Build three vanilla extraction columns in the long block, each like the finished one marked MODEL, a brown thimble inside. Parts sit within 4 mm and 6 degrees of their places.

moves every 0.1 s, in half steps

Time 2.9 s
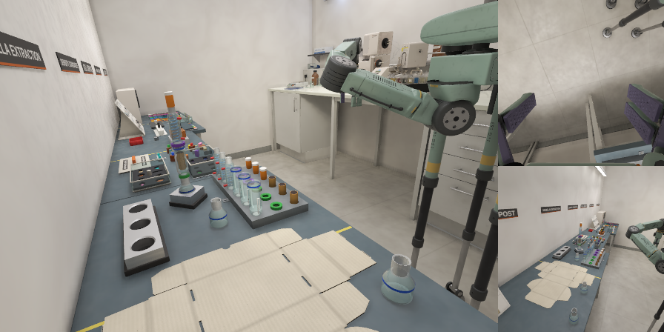C521 R610549555500600500514500401120e571511476

hold
R500494500
R500482500e500482500
R500472500e500470500
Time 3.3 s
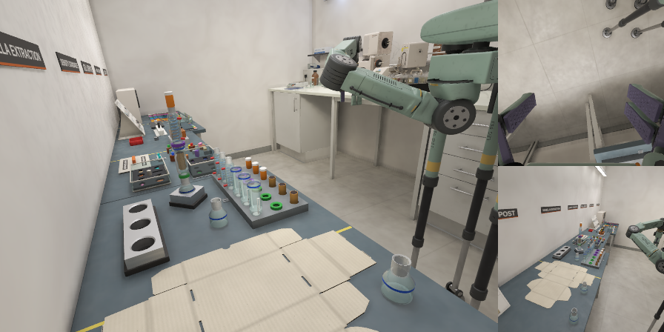C521 R610547555500600500514500401120e571509477

R500472500e500470500
R500486500e500484500
hold
hold
hold
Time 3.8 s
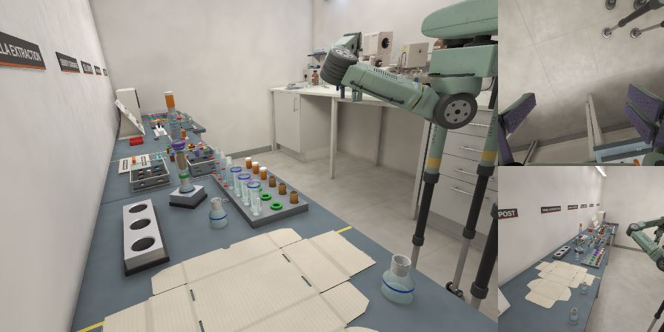C521 R610544555500600500514500401120e571505476

hold
R489504482500494500460
R476510461500484500460
R459518435500474500460
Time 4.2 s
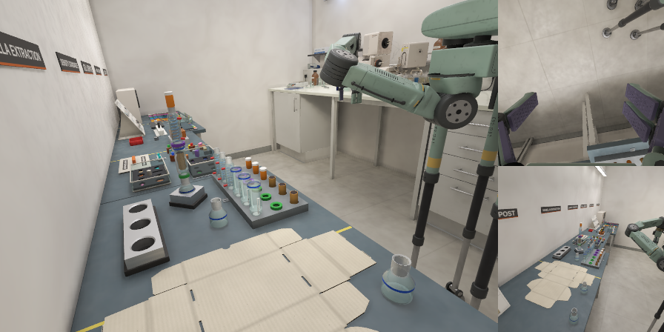C521 R607545550500600500521500402113e570506472

R449522420500468500460
R443526410500464500460
R440526406498464499460
R440526406498464499460
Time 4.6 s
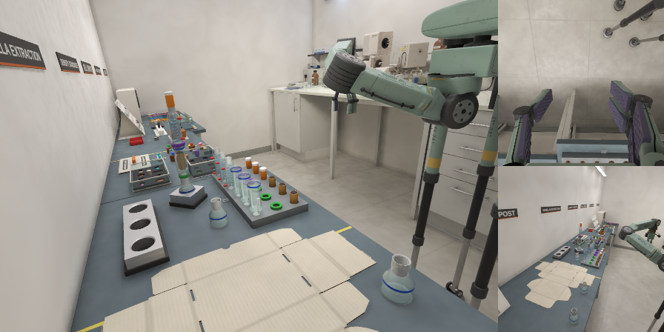C521 R595551532500600501545500411078e567509450

R440528406498462499460
R440528406500462500467
R439526408500464500500
R441524409497464501500
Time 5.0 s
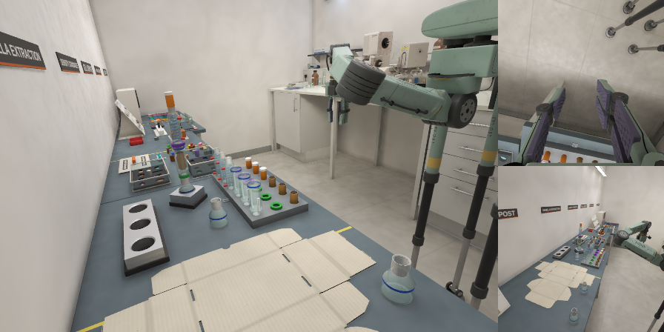C521 R582556512500600501567501426042e570514427

R442526407497462501500
R442526407498464499500e547506405
R440526406500464500500e559492407
R439526408499462502500e559498416
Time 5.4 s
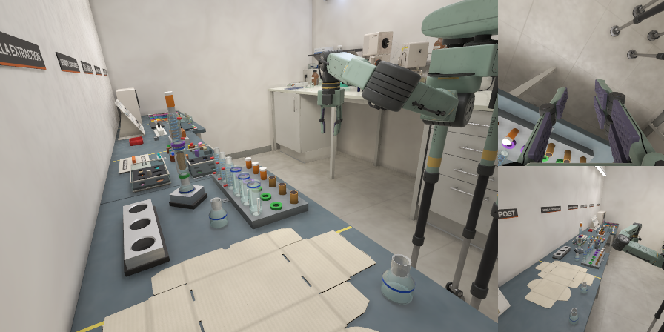C521 R570562493500600501584500446040e580516407

R440528406499462502500e555512428
R441526409498464499500e547522437
R442526407498464499500e546524443
R441526409499464502500e547518449
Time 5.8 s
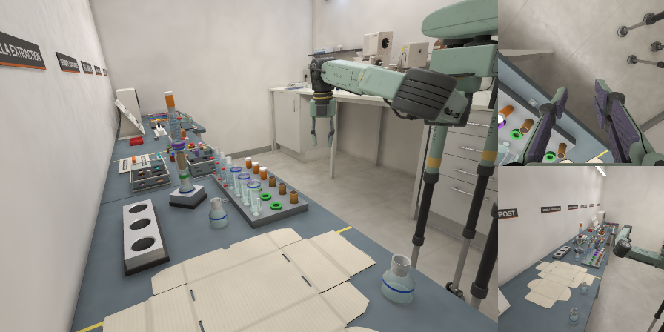C521 R558568474501600501595499470040e590520393

R440528406499462502500e546516455
R441526409499464502500e540518463
R440526406498462499500
R440526406500462500500
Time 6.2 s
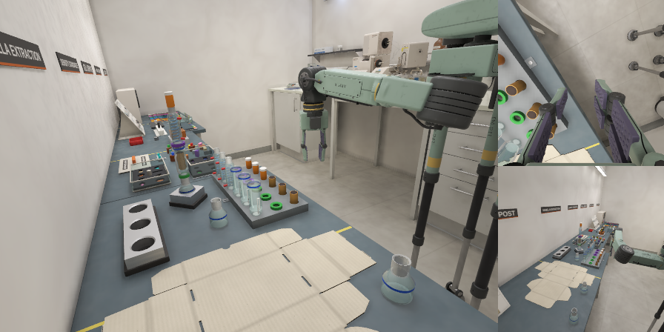C521 R546573455501600501600499496040e599524384

R441526409499464502500
R441526409499464502500
R440526406497464501500
R441526409497464501500
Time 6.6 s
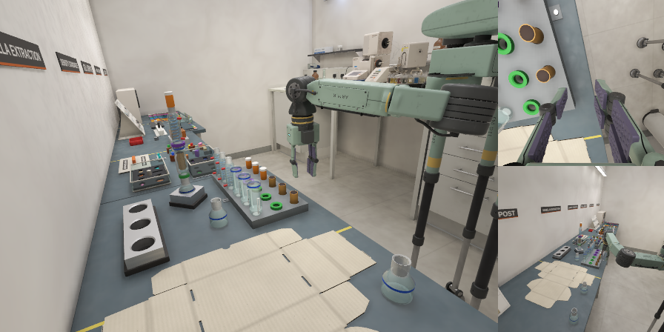C521 R533579435501600500597499522040e604527380

R442526412499464502500
R454520430499472502500
R467514449499480502500
R482506476499490502500
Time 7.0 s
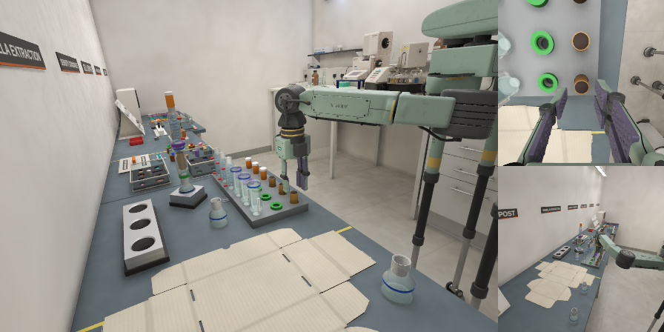C521 R525582422500600500592499540040e604530379

R493502492
hold
hold
R504506505
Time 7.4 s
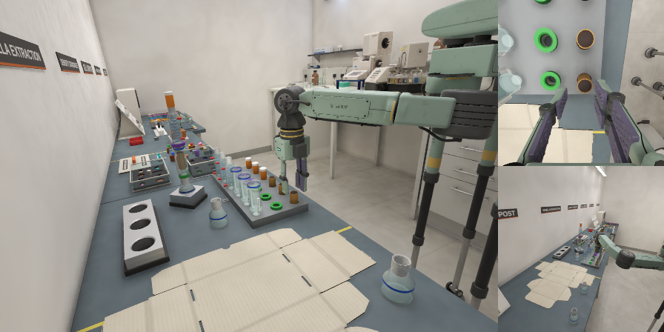C521 R525583422500600500591500540040e604530379

R510514506
R509520505
R503522502
hold
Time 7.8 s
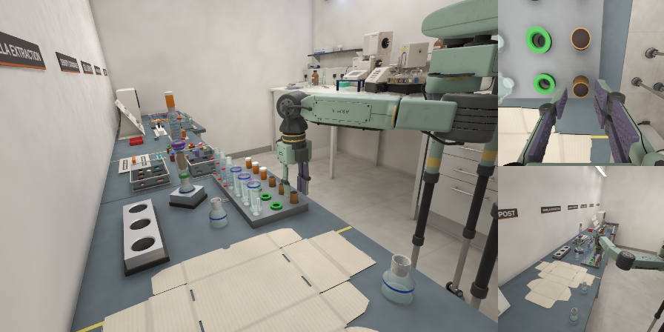C521 R526587422500600500591500540040e605531379

R500506500
hold
R500500500500500500481
hold
hold
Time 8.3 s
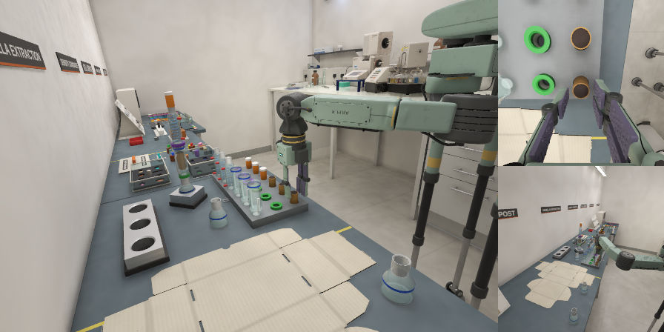C521 R526587422500600500591500540032e605532379

hold
hold
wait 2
R500500500500500500497
hold
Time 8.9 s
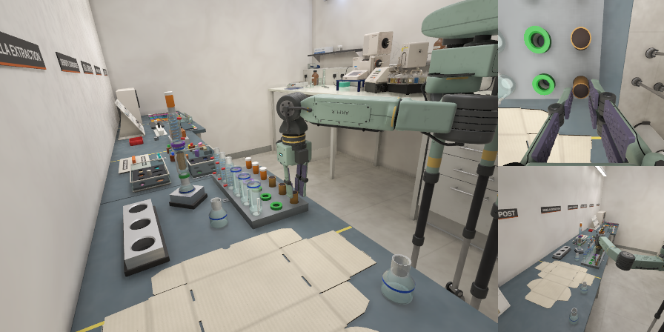C521 R526587422500600500591500540023e605532379

hold
hold
hold
R500480500
R500458500
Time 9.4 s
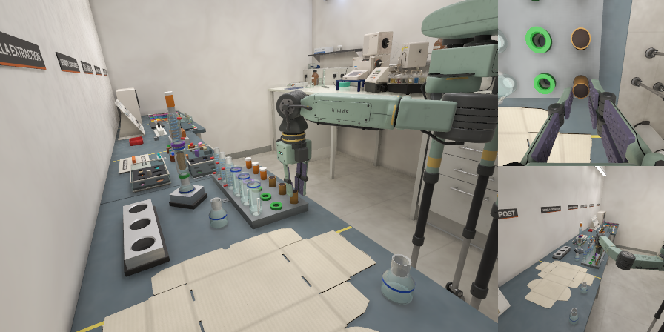C521 R526584422500600500591500540023e605531379

R497430498
R490414497500498500500
R472410489500492500500
R454418481500486500500
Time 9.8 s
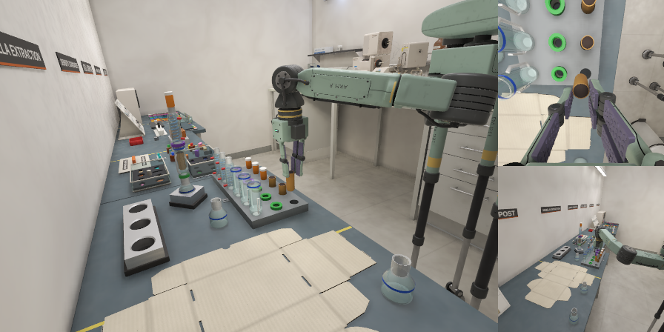C521 R522568421500600500590500544023e603523381

R436426471500482500500
R426428467500482500500
R421434465498480499500
R420444466498480499500
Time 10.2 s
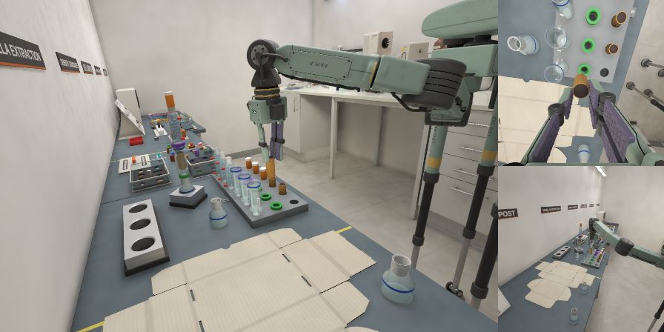C521 R507553414501600501583499555023e593516391

R430464469499482502500
R445486476499486502500
R466510483497490501500
R482528492
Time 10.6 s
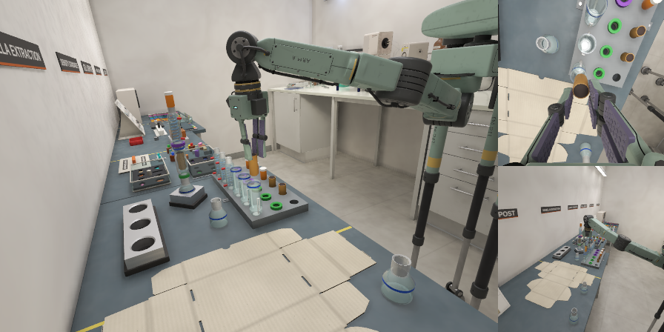C521 R497551410501600501578499563023e584514402

R493526496
R499510497499500502500
hold
R500500500
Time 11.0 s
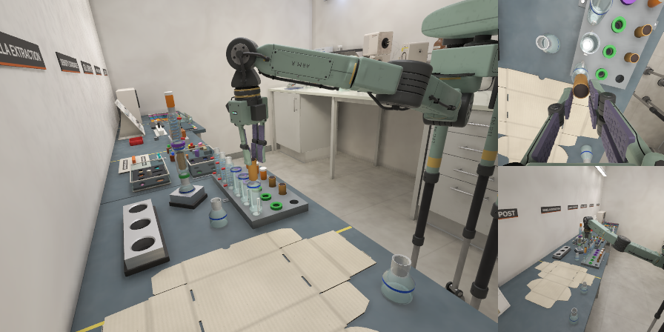C521 R497553410500600500578500563023e584516401

R497502501
R500514500
R500528500
R501542498
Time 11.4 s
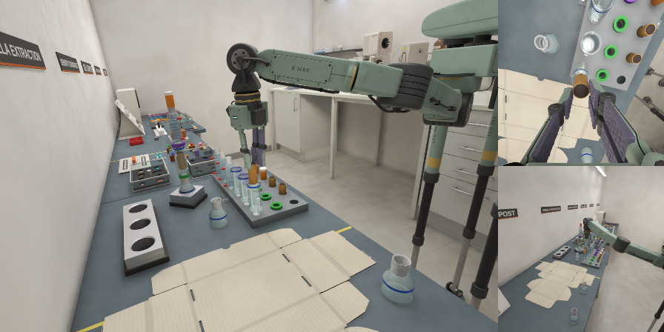C521 R497557410500600500578500563023e584517401

R500548500
R501546498
R500538500
R500524500
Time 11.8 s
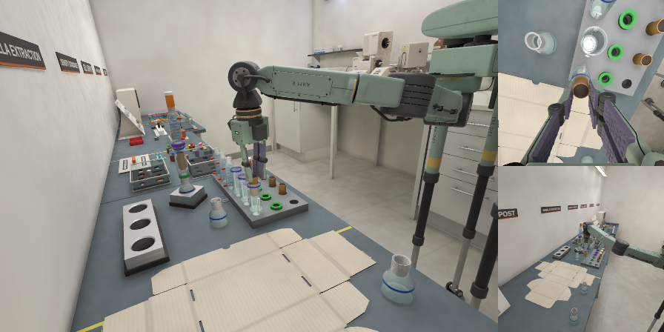C521 R497566410500600500578500563023e585521398

R500512500
R500506500
R500504500500500500529
R500504500
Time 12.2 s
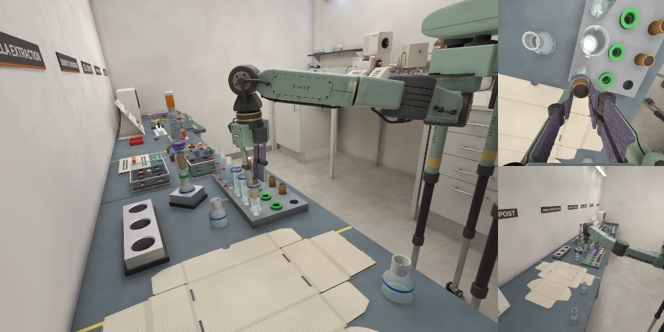C521 R497567410500600500578500563025e585522397

hold
hold
hold
hold
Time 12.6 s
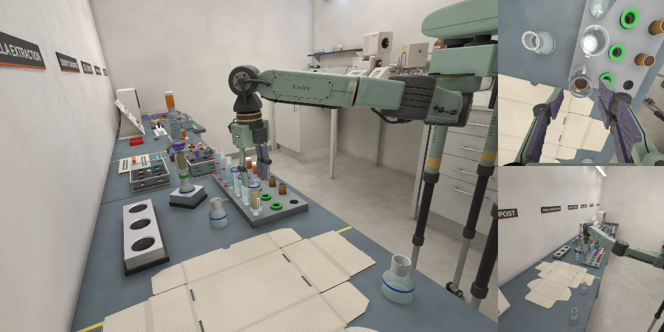C521 R497568410500600500578500563051e585522397

hold
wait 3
R502486504
R509474512500500500488
R523472529
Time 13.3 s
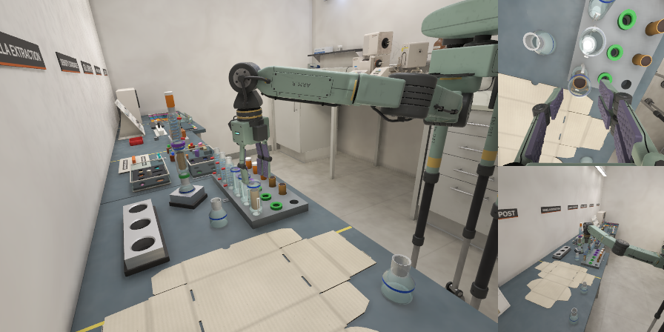C521 R498565411500600500578500563052e585521397

R534484545
R545504555
R547524559
R548544562
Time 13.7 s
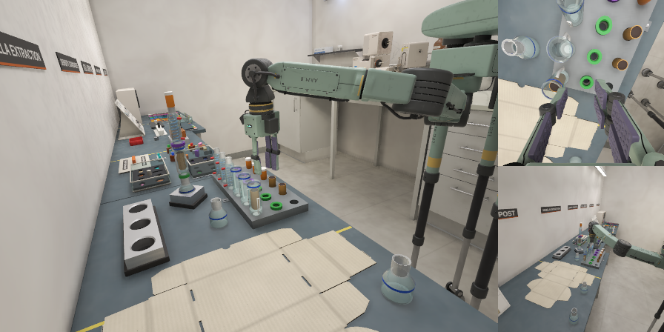C521 R506565421500600499578500563040e590520393

R547556563
R548560562
R545558558
R538546547e507526488
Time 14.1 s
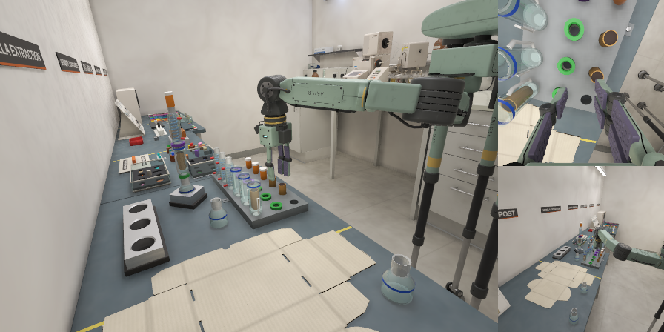C521 R516577433500600500578500563040e593524388

R527534534
R512516519
hold
hold
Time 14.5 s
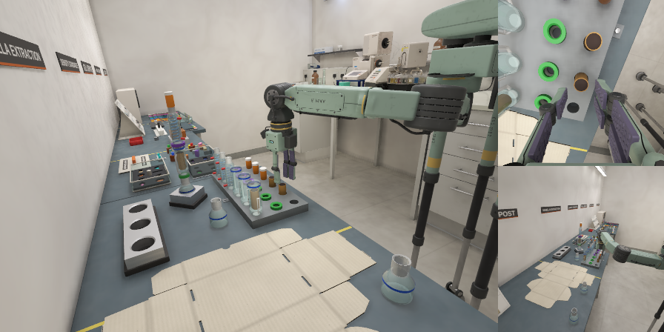C521 R519581438500600500578500563040e594527388

R500500500
R500502500
R500514500
R500526500
R500530500
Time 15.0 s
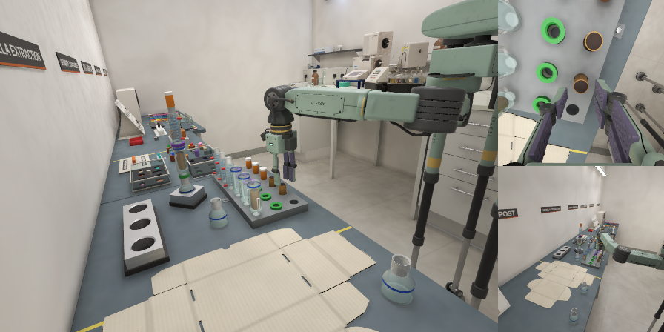C521 R519584438500600500578500563040e593528387

R498524499
R499514497
R500504500
hold
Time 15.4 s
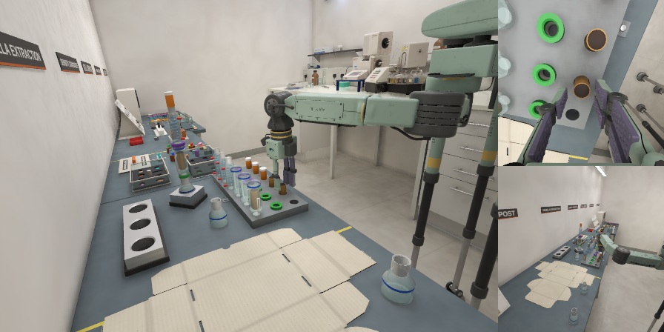C521 R519587438500600500578500563040e593530387

R500500500499500502481
R500500500
hold
hold
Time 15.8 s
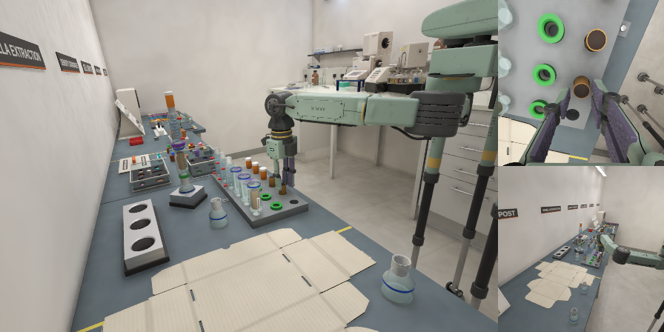C521 R519587438500600500578501563028e594530387

hold
hold
hold
R500500500500500500497
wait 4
R500480500
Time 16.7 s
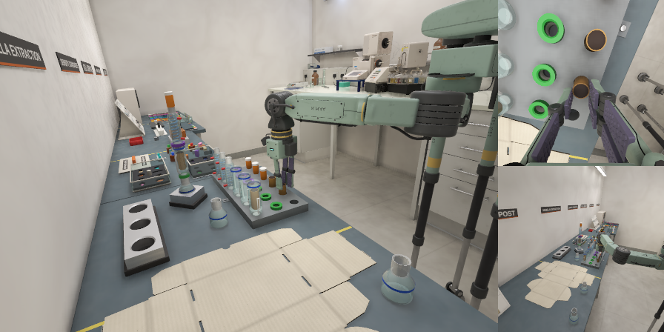C521 R519587438500600500578500563023e594530387

R500456500
R498430499
R491416495501498498500
R472412489501492498500
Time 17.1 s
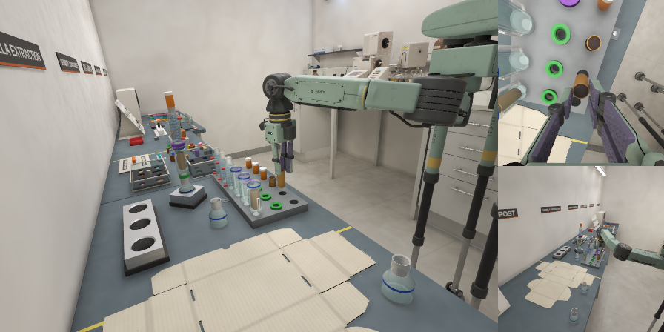C521 R518572437500600500577500564023e594524388

R454418481500488500500
R438428472500484500500
R426428467500480500500
R420436466499480502500
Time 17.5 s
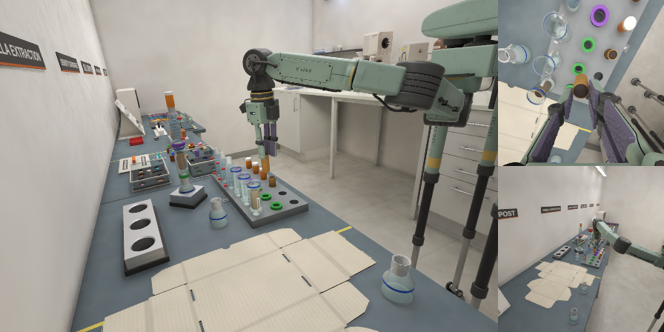C521 R505556432501600501569499573023e587516397

R420446466499480502500
R430464469499482502500
R445486476499484502500
R466510483
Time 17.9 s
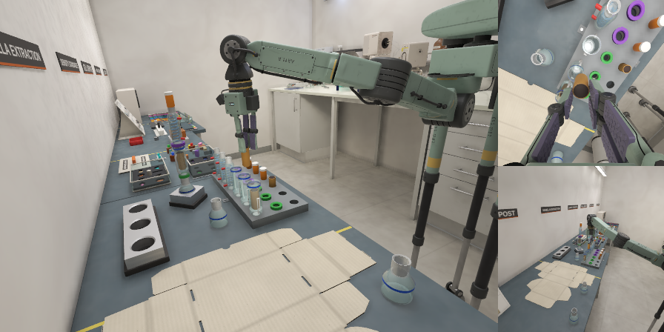C521 R492550426500600501560499580023e578514411

R483526490497496501500
R493524496
hold
R500502500499500502500
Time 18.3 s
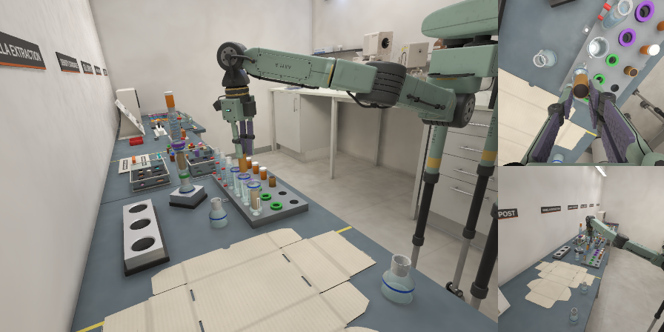C521 R490554425500600500559500581023e576515412

hold
hold
R500514500
R500528500
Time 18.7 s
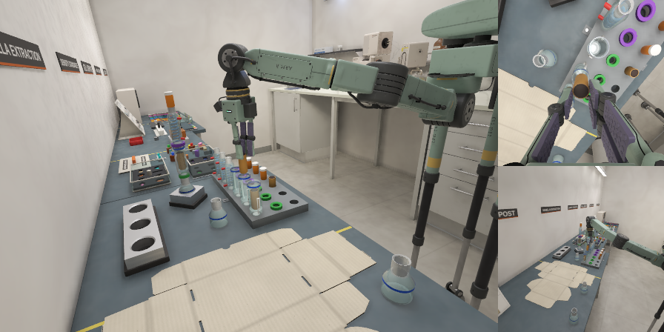C521 R490555425500600500559500581023e577516411

R499542497
R501548498
R500546500
R500538500
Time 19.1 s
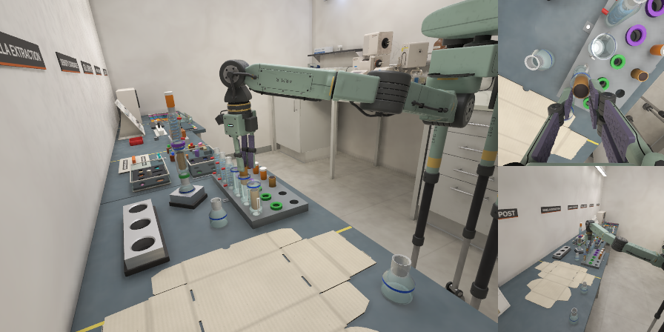C521 R490564425500600500559500581023e577520408

R500524500
R500512500
R500504500
R500504500500500500529
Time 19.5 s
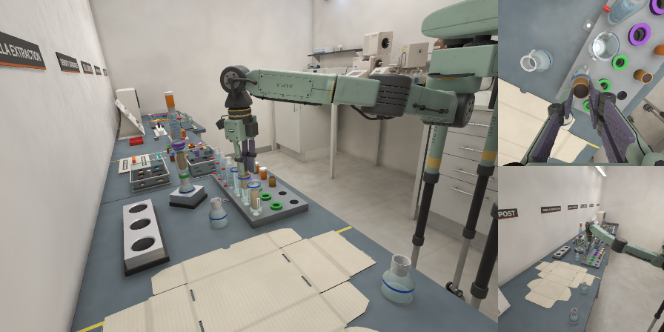C521 R490567425500600500559500581023e578522407

hold
hold
hold
hold
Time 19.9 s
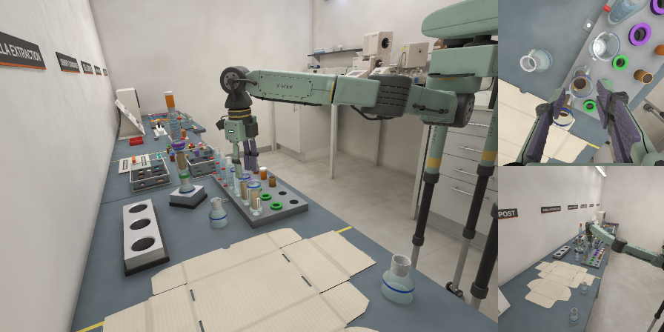C521 R490567425500600500559500581051e578522407

hold
hold
hold
R504488505
R509476512500500500487
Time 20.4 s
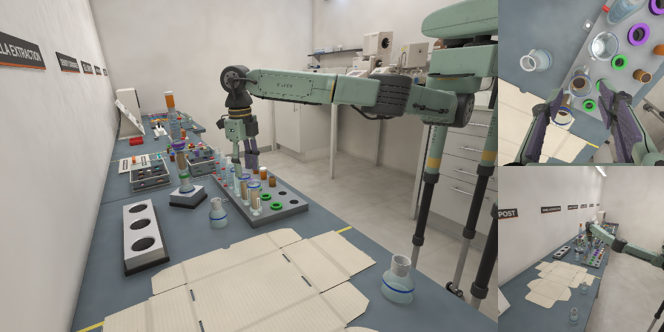C521 R491566426500600500559500581053e578521407

R523474529
R534484545
R545506555
R547524559
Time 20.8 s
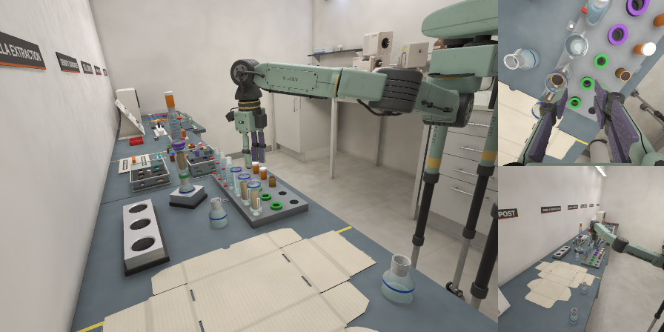C521 R498565435499600500559501581040e581519404

R548544562
R547554563
R547560563
R545556558
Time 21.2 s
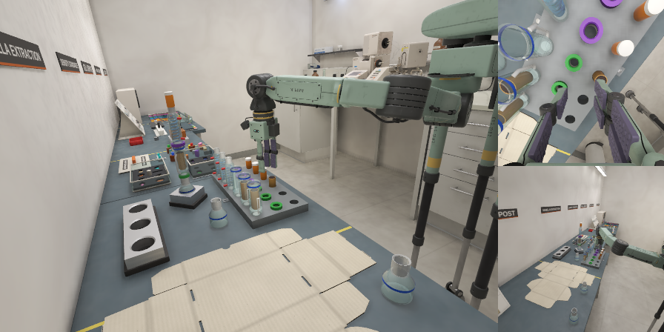C521 R508575448499600500559501581040e583522399

R538546547
R525532533
R513514517
hold
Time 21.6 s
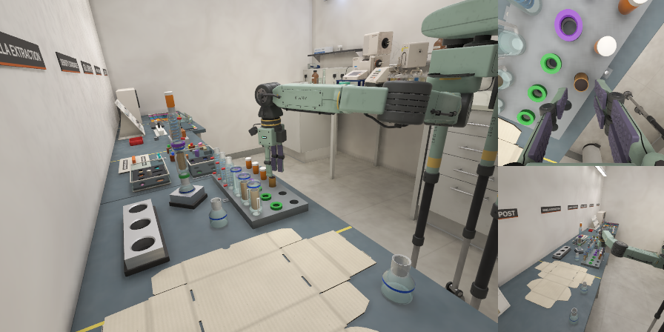C521 R513581454500600500559500581040e584525398

R500500500
hold
hold
hold
R498512499
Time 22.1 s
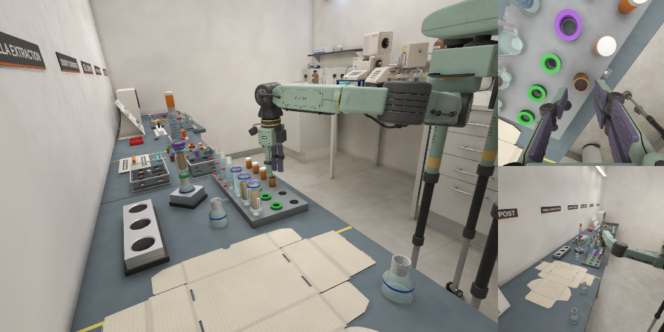C521 R513581454500600500559500581040e584525398

R498526499
R500530500
R500524500
R500514500
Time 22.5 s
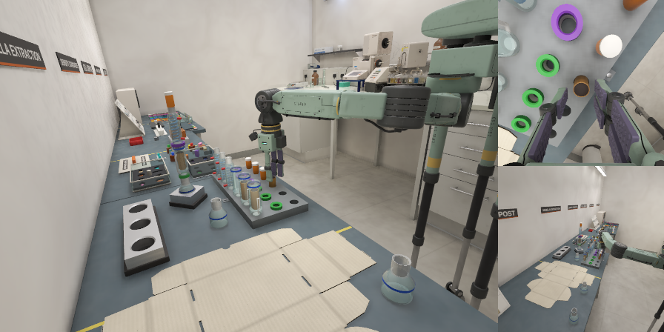C521 R512586454500600500559500581040e583528398

hold
hold
R500498500500500500481
hold
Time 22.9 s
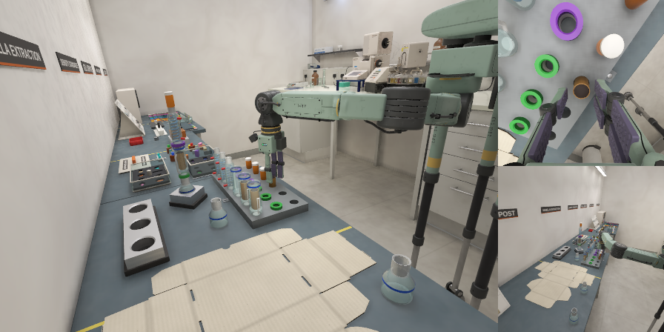C521 R512587454500600500559500581039e583528398

R500500500
hold
hold
hold
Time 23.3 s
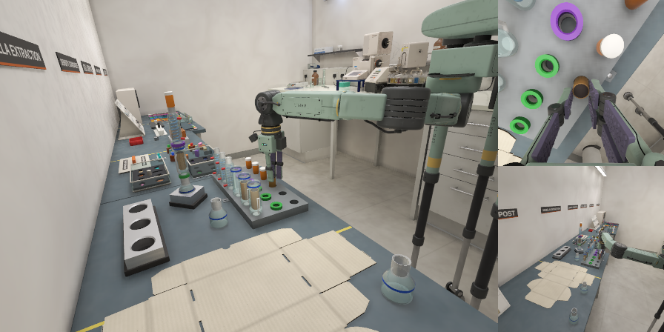C521 R512587454500600500559500581023e583528398

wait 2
R500480500
R500456500e501486503
R498428499
R493416496
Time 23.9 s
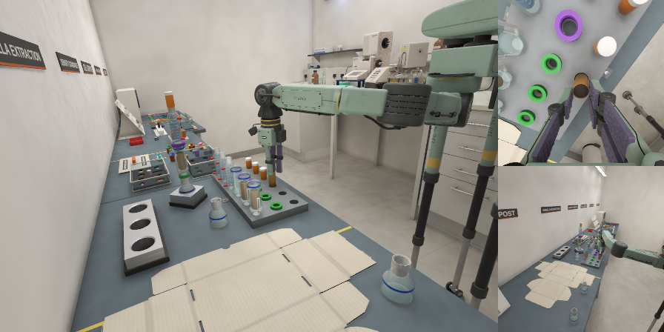C521 R512579454500600500559500581023e583525398

R475410488
R455416482
R435424472
R426432467
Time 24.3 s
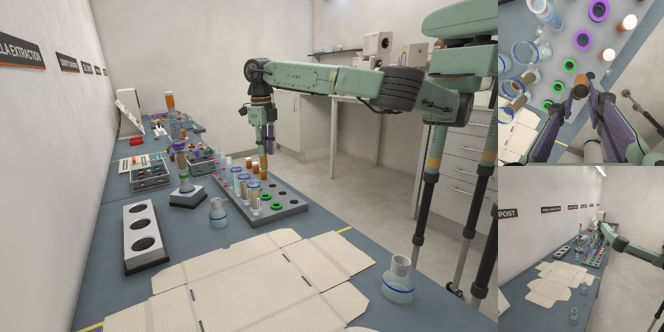C521 R504561450500600500559500581023e580517405

R420438464
R417446464
R426464467
R445486476
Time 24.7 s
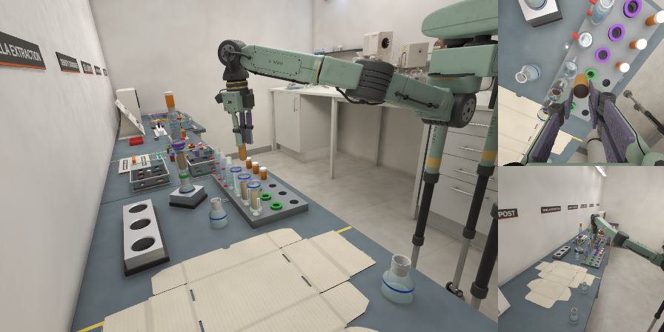C521 R488550443501600501559499581023e572514422

R465510485
R482526492
R493526496
hold
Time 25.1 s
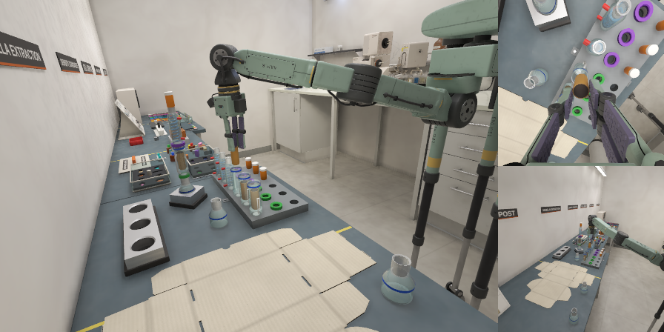C521 R483553441500600500559500581023e569516427

hold
hold
R498514499
R498530499
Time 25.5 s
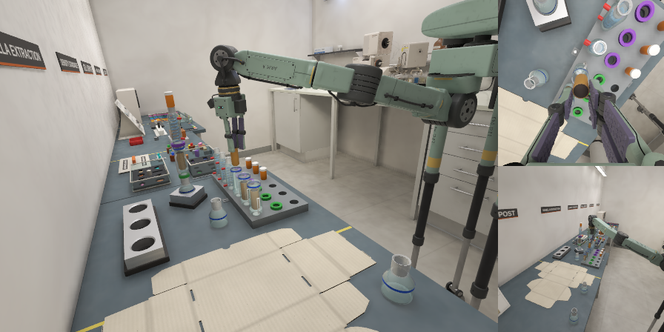C521 R483554441500600500559500581023e570516426

R499542497
R501548498
R500546500
R500538500
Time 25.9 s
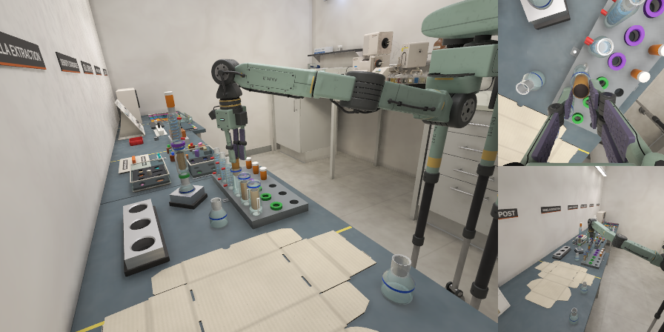C521 R483563441500600500559500581023e570520422

R500526500
R500512500
R500504500
R500504500500500500529
